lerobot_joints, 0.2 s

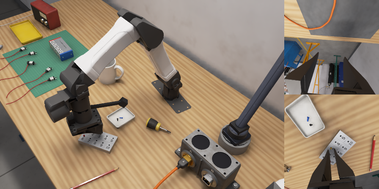R joints 9 25 92 63 90 12, 387 -240 43, 0 0 -100, 6 100 0, 15. L joints 1 -2 97 56 90 1, 400 297 172, 49 0 -87, -1 100 0, 75. Camera 547 346 815, -34 -61 -71, -88 48 0
{"right_j1.pos": 8.8, "right_j2.pos": 24.9, "right_j3.pos": 91.9, "right_j4.pos": 63.5, "right_j5.pos": 90.0, "right_j6.pos": 12.1, "right_grip.pos": 21, "left_j1.pos": 0.6, "left_j2.pos": -2.3, "left_j3.pos": 97.4, "left_j4.pos": 55.5, "left_j5.pos": 90.5, "left_j6.pos": 1.1, "left_grip.pos": 100}

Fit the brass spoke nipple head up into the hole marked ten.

{"right_j1.pos": 8.8, "right_j2.pos": 24.9, "right_j3.pos": 92.5, "right_j4.pos": 62.7, "right_j5.pos": 90.0, "right_j6.pos": 11.2, "right_grip.pos": 21, "left_j1.pos": 0.6, "left_j2.pos": -2.3, "left_j3.pos": 97.4, "left_j4.pos": 55.5, "left_j5.pos": 90.5, "left_j6.pos": 1.1, "left_grip.pos": 100}
